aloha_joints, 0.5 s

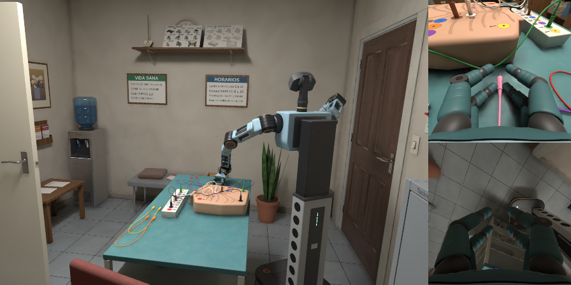R joints -37 132 9 124 -82 49 50, 373 -321 191, -2 -10 -99, -100 0 2, 24, tips 18 -20 131, 19 20 131, -19 20 131, -19 -20 131. L joints 60 35 -121 55 -102 100 78, 307 464 30, -65 63 -42, 70 72 0, 17, tips 19 17 131, 19 -17 131, -19 -11 131, -19 12 131. Torso joints 827. Base. Camera -1341 1139 693, 91 -36 -19, -37 -93 2
[1.051, 0.619, -2.111, 0.967, -1.788, 1.743, 1.362, 0.16, 0.019, 0.017, 0.131, 0.019, -0.017, 0.131, -0.019, -0.011, 0.131, -0.019, 0.012, 0.131, -0.654, 2.305, 0.154, 2.170, -1.427, 0.849, 0.870, 0.21, 0.018, -0.020, 0.131, 0.019, 0.020, 0.131, -0.019, 0.020, 0.131, -0.019, -0.020, 0.131, 0.827, 0.000, 0.000, 0.000]

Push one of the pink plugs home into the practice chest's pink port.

[1.343, 0.898, -2.111, 1.561, -1.851, 1.919, 1.439, 0.16, 0.019, 0.017, 0.131, 0.019, -0.017, 0.131, -0.019, 0.002, 0.126, -0.019, -0.002, 0.125, -0.652, 2.304, 0.152, 2.172, -1.428, 0.849, 0.871, 0.21, 0.018, -0.020, 0.131, 0.019, 0.020, 0.131, -0.019, 0.020, 0.131, -0.019, -0.020, 0.131, 0.827, 0.000, 0.000, 0.000]
